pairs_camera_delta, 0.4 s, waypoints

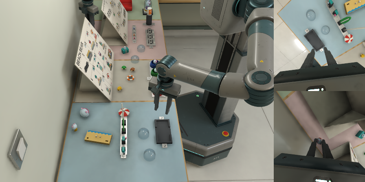R -298 -409 1722, -2 70 71, 78 46 -43, 22. L 115 83 1219, -1 69 72, -90 -32 30, 42. Base. Camera 1061, 1 -69 -72

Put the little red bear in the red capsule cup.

R: position x=+24 y=-22 z=-98 rotation rx=+0.5 ry=-2.0 rz=-2.7 grip=-4 | L: position x=+0 y=+0 z=+0
